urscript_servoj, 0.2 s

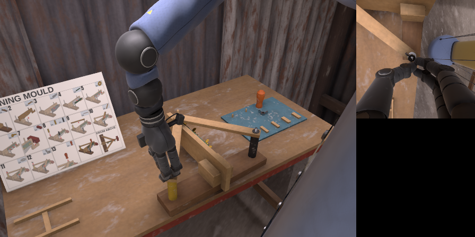R joints 102 20 -119 121 -68 3 11, 567 -51 983, -7 -10 -99, -100 6 7, 0, tips 0 -8 176, 15 7 177, -15 4 176. Torso joints 833. Base. Camera 58 247 1593, 67 -45 -59, -58 -82 -3
servoj([1.7843, 0.3432, -2.0720, 2.1043, -1.1954, 0.0473, 0.1900])
rq_move(255)
set_thumb([0.000, -0.008, 0.176])
set_index([0.015, 0.007, 0.177])
set_middle([-0.015, 0.004, 0.176])
set_torso([0.833])
set_base([0.000, 0.000, 0.0000])

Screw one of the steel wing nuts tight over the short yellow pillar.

servoj([1.7829, 0.3438, -2.0732, 2.1018, -1.1948, 0.0449, 0.1869])
set_thumb([0.000, 0.000, 0.171])
set_index([0.015, -0.002, 0.173])
set_middle([-0.015, 0.000, 0.174])
